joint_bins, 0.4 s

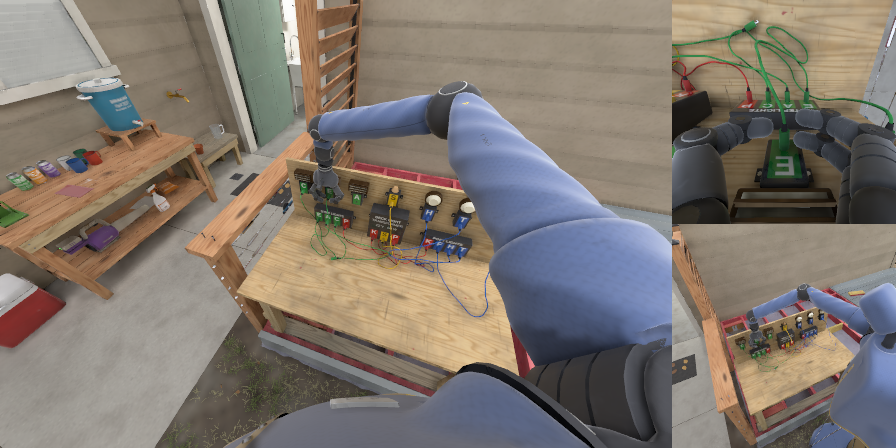R joints 94 21 -114 70 -69 7 85, 946 -155 233, 5 -3 -100, 57 82 1, 25, tips 0 -24 159, 15 23 160, -15 23 160. Torso joints 925. Camera 139 -22 922, 68 -15 -72, -21 -98 0

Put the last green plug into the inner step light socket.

134 135 129 158 128 123 111 42 128 128 128 128 128 128 128 128 128 128
